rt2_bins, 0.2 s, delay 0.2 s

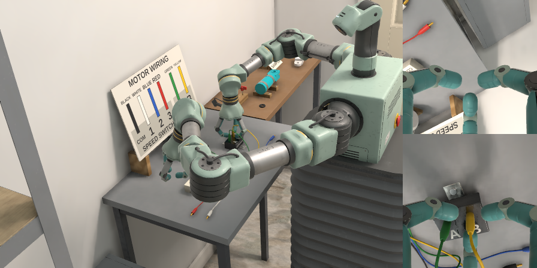R 535 -124 35, 0 0 -100, -72 -69 0, 30, tips 0 -23 133, 20 11 132, -19 12 133. L 490 350 173, 33 9 -94, -1 100 10, 22, tips 0 19 133, 16 -9 132, -17 -9 132. Base. Camera -302 1339 1076, 48 -71 -52, -86 -51 -9

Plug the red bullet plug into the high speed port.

0 137 137 143 131 121 128 200 128 128 128 128 128 128 128 128 128 128 128 128 128 128 128 216 128 128 128 128 128 128 128 128 128 128 128 128
